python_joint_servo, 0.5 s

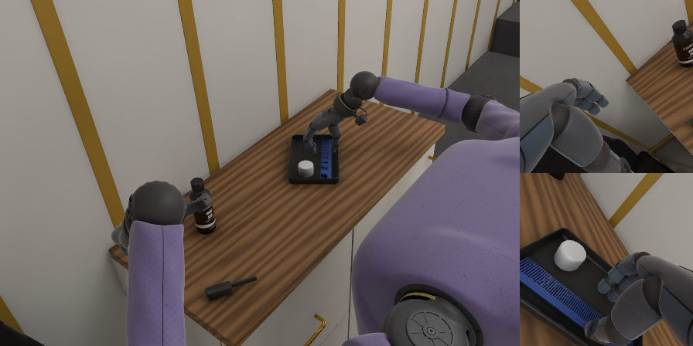R joints 70 50 -51 93 72 -67 1, 606 -269 36, 2 2 -100, 83 56 3, 37, tips 17 13 106, 26 65 107, 7 65 107. L joints 112 72 -72 113 81 -88 41, 503 360 225, 0 0 -100, -100 0 0, 83, tips 17 11 104, 26 -92 107, 7 -92 107. Torso joints 266. Camera -34 627 822, 55 -56 -62, -75 -65 -8
right.servo_j([1.217, 0.871, -0.895, 1.630, 1.253, -1.164, 0.009])
right.gripper.move(0.037)
right.move_thumb(0.017, 0.013, 0.106)
right.move_index(0.026, 0.065, 0.107)
right.move_middle(0.007, 0.065, 0.107)
left.servo_j([1.959, 1.250, -1.263, 1.977, 1.412, -1.536, 0.711])
left.gripper.move(0.083)
left.move_thumb(0.017, 0.011, 0.104)
left.move_index(0.026, -0.092, 0.107)
left.move_middle(0.007, -0.092, 0.107)
torso.move(0.266)

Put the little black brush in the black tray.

right.servo_j([1.285, 0.697, -0.931, 1.778, 1.045, -1.327, 0.529])
right.gripper.move(0.052)
right.move_thumb(0.017, 0.006, 0.105)
right.move_index(0.026, 0.074, 0.106)
right.move_middle(0.007, 0.074, 0.106)
